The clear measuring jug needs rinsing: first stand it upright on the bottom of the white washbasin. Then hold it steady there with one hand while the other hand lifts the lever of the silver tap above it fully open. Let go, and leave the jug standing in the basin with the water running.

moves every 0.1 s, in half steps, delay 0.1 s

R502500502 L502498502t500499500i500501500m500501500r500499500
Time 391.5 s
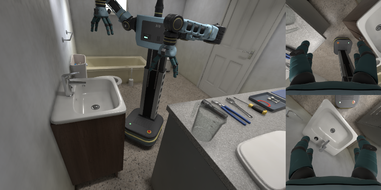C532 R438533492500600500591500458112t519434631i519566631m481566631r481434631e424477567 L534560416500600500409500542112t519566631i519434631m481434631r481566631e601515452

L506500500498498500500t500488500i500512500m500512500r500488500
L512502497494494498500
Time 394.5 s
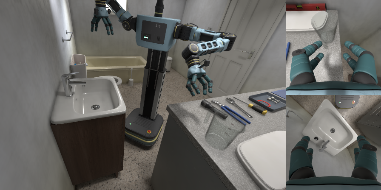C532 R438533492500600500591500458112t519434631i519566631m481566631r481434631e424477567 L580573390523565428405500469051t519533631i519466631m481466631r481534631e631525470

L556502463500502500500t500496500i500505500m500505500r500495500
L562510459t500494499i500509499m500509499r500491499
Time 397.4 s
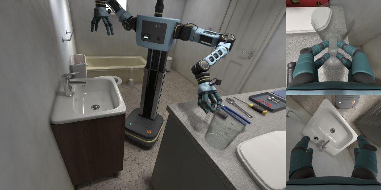C532 R438533492500600500591500458112t519434631i519566631m481566631r481434631e424477567 L593589378522566428404500471016t519515631i519483631m481483631r481515631e632527470

hold
hold
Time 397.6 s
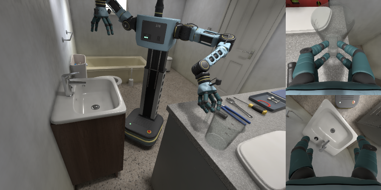C532 R438533492500600500591500458112t519434631i519566631m481566631r481434631e424477567 L594589378522566428404500471016t519515631i519483631m481483631r481515631e632527470

L500498502
hold
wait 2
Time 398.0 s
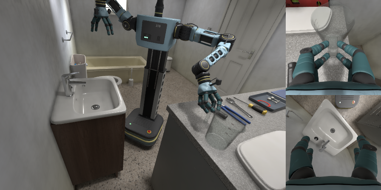C532 R438533492500600500591500458112t519434631i519566631m481566631r481434631e424477567 L594589378522566428404500471016t519515631i519483631m481483631r481516631e632527470

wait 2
L500494502
L500488502
L500476502
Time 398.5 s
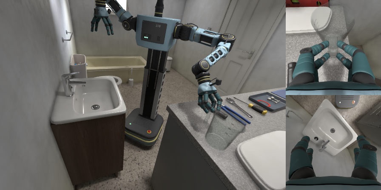C532 R438533492500600500591500458112t519434631i519566631m481566631r481434631e424477567 L594589378522566428404500471016t519515631i519483631m481483631r481516631e632527470

L500462504
L500450504
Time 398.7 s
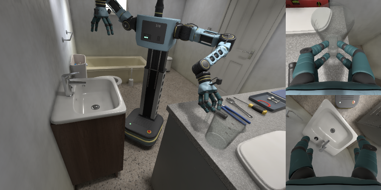C532 R438533492500600500591500458112t519434631i519566631m481566631r481434631e424477567 L594587378522566428404500471016t519515631i519483631m481483631r481516631e632526471

L500446504
L498450502
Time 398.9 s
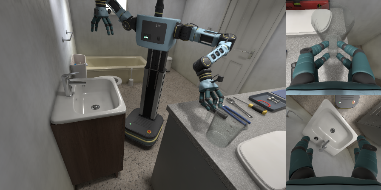C532 R438533492500600500591500458112t519434631i519566631m481566631r481434631e424477567 L594584378522566428404500471016t519515631i519483631m481483631r481516631e633526471

L498462502
L498476502
